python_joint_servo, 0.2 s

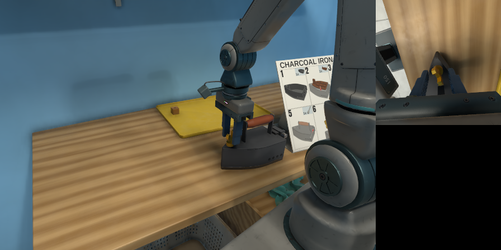R joints 17 4 9 137 -1 39 -85, 372 -48 105, 0 0 -100, 98 -22 0, 40. Torso joints 468. Base. Camera -49 436 467, 70 -55 -46, -62 -79 0
arm.servo_j([0.303, 0.073, 0.154, 2.385, -0.016, 0.686, -1.487])
arm.gripper.move(0.040)
torso.move(0.468)
base.move(0.000, 0.000, 0.000)

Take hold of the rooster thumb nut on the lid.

arm.servo_j([0.307, 0.073, 0.159, 2.384, -0.017, 0.686, -1.609])
arm.gripper.move(0.000)
